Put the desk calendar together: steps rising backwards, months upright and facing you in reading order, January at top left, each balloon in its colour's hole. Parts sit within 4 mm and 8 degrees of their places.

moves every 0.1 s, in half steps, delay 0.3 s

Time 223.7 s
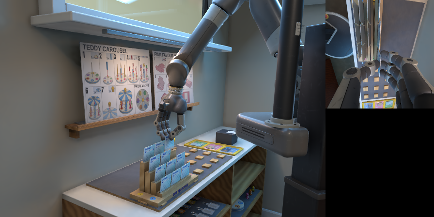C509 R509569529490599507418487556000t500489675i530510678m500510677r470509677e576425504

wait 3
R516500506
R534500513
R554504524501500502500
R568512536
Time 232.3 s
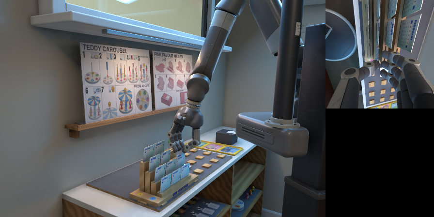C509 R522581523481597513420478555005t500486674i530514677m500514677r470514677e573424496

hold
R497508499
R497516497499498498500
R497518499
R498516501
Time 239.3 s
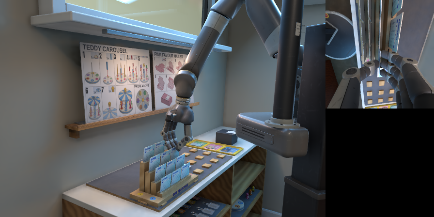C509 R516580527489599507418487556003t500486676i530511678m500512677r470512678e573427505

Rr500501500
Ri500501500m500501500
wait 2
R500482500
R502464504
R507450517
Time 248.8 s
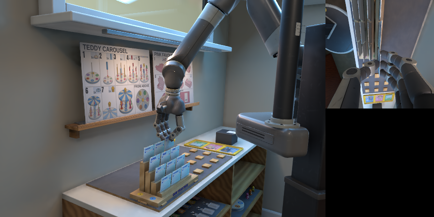C509 R508571529496599515417489555000t500488675i530508678m500509677r470509678e570427499

R498502496
R499504498498500501500
R501506502493500505500
R504508505490500507500
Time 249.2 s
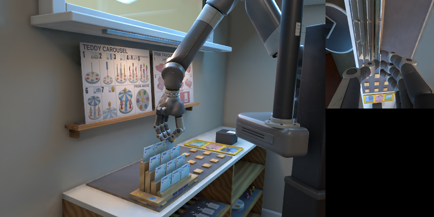C509 R508572528497599515417489555000t500488675i530508678m500509677r470509678e569427499

R508508508488500507500
R506506508489500509500
R502504506
hold
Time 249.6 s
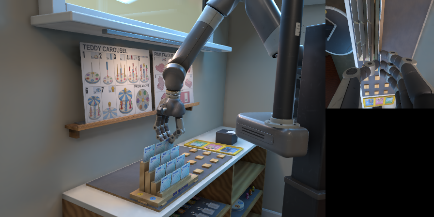C509 R508574529494599510418489555000t500488675i530508678m500509677r470509678e571427503

hold
Rt500505498m500499500
R503500501t500502500i500499500r500499500
R502498499t500499500i500501500m500501500r500501500
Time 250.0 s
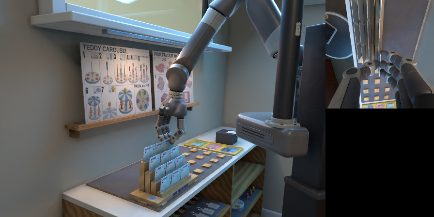C509 R509574529490599507418488556000t500488675i530508678m500509677r470509678e573427505

Rt500498500i500502500m500502500r500502500
Rt500497500i500504500m500504500r500503500
Rt500496500r500503500
Rt500498500i500504500m500503500r500504500
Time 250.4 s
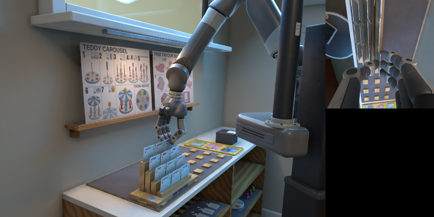C509 R509574529490599507418488556000t500487676i530509678m500510678r470510678e573427505

Rt500498500
hold
Ri500501500m500501500
hold
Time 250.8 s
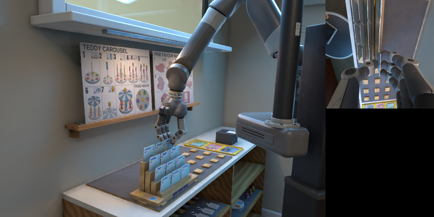C509 R509574529490599507418488556006t500484676i530513678m500513678r470514678e573427505

hold
R502488499
R502476499
R502464499
R500458500
R500462500
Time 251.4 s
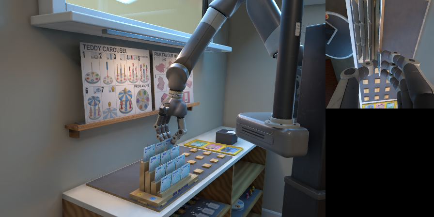C509 R509572529490599507418488556008t500483676i530515678m500515678r470515678e575426504

R500472500
R500484500
R500496500
hold
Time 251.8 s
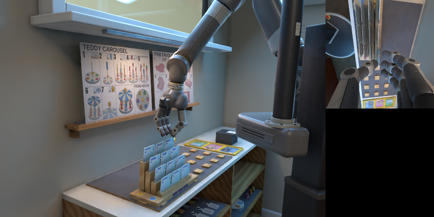C509 R509564529490599507418488556008t500483676i530515678m500515678r470515678e580423501

hold
Rt500499500i500501500m500501500r500501500
Rt500489504i500516505m500511504r500516504
Rt500468508i500550506m500535507r500550506
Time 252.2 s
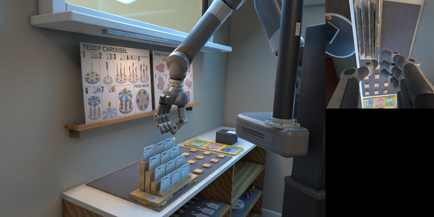C509 R509563529490599507418488556008t500483676i530515678m500515678r470515678e580423501

Rt500440504i500577497m500553504r500576497
Rt500436496i500582480m500561496r500582480
Rt500453492i500554479m500544493r500553480
Rt500476493i500526485
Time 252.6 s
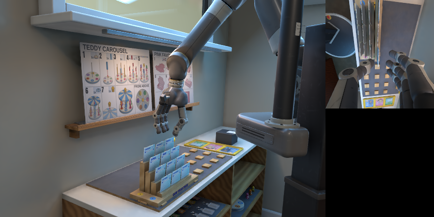C509 R509563529490599507418488556069t500455684i530562685m500547685r470562685e580423501

Rt500489496i500515488r500515489
Ri500511491r500512491
R501500502t500501499m500496500
R501502508502494499500t500511500i500504497m500488500
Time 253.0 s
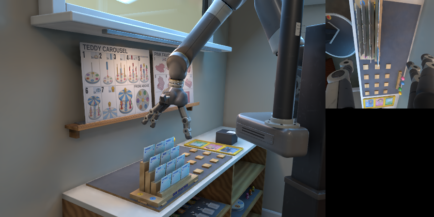C509 R509563529490599507418488556152t500410677i530616663m500590678r470616664e580423501

R503504516506488499500t500511500m500489500
R505508526510480502500t500510499m500490499
R505510533512474503500t500508499m500490499
R505510537514472503500t500507500m500489500
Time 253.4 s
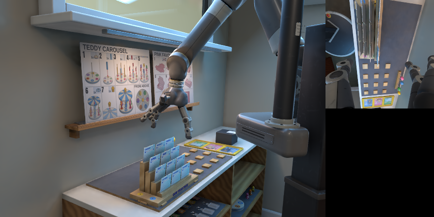C509 R509563531490599508415487552139t500417677i530625657m500579679r470625657e580423501

R505510537514474503500t500506500m500488500
R507512536514474503500t500507500m500488500
R507512536516472502500t500507500m500488500
R505510537517472504500t500508499m500488500
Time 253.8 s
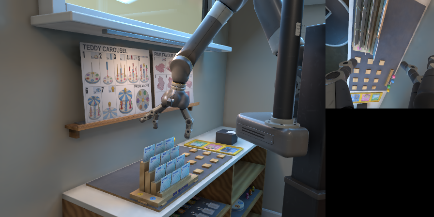C509 R510566539486598515407481532117t500426676i530625657m500566678r470625657e580424503

R505510537515474504500t500508499m500488500
R508512538514474503500t500509500m500488500
R508512538516472502500t500509500m500488500
R505510537516472502500t500510500m500488500
